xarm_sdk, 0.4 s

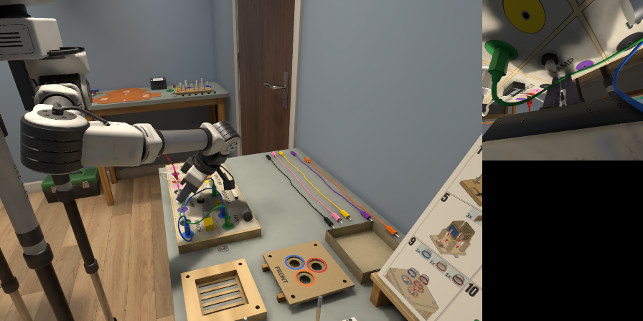R 491 -128 842, -51 29 -81, -49 -87 0, 12. Base. Camera 455 -869 1285, 25 87 -43, 96 -28 -3
arm.set_servo_cartesian([491.0, -128.5, 841.8, -179.9, 35.6, -29.5])
arm.set_gripper_position(93)
base.move(0.0, 0.0, 0.0)

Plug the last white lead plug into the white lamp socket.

arm.set_servo_cartesian([490.2, -128.1, 841.7, -179.9, 35.6, -29.5])
arm.set_gripper_position(178)
